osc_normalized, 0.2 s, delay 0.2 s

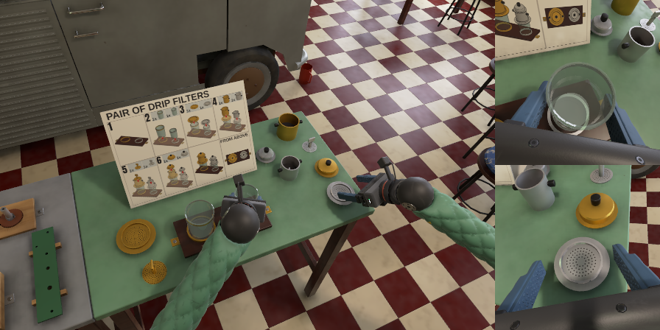R 713 -181 66, 66 37 -66, 49 -87 0, 87. L 715 154 97, 71 -26 -65, -35 -94 0, 64. Base. Camera 178 324 945, 60 -19 -78, -23 -97 5

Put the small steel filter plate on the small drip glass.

[-0.003, 0.000, -0.003, 0.000, 0.000, 0.000, -0.57, 0.000, 0.000, -0.007, 0.000, 0.000, 0.000, -0.02, 0.000, 0.000, 0.000]
